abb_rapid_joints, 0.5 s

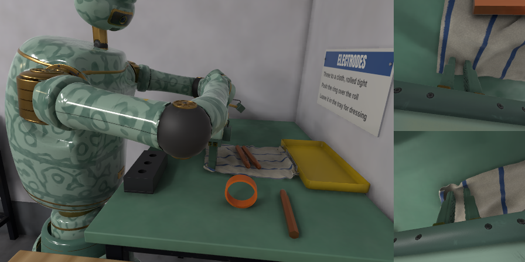R joints 99 26 -84 110 126 -116 -51, 455 -66 873, -2 1 -100, 11 99 1, 16. L joints 91 29 -76 113 129 -128 -59, 456 94 874, -1 1 -100, -11 -99 0, 16. Torso joints 208. Base. Camera 446 -752 1184, -5 95 -30, 100 6 3
T_ROB_R: MoveAbsJ [98.9,25.7,-84.3,110.2,126.4,-115.8,-51.1], vmax, fine, tool0;
T_ROB_R: g_MoveTo 16.4;
T_ROB_L: MoveAbsJ [91.5,29.0,-75.7,112.9,128.9,-127.8,-58.6], vmax, fine, tool0;
T_ROB_L: g_MoveTo 15.9;
Set_torso [207.5];
Set_base [0.0,0.0,0.0];

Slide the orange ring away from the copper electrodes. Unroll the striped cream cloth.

T_ROB_R: MoveAbsJ [99.0,26.0,-84.9,112.8,126.2,-115.0,-49.0], vmax, fine, tool0;
T_ROB_R: g_MoveTo 15.8;
T_ROB_L: MoveAbsJ [91.5,30.0,-76.1,115.5,128.8,-127.1,-57.4], vmax, fine, tool0;
Set_base [0.1,0.0,0.0];
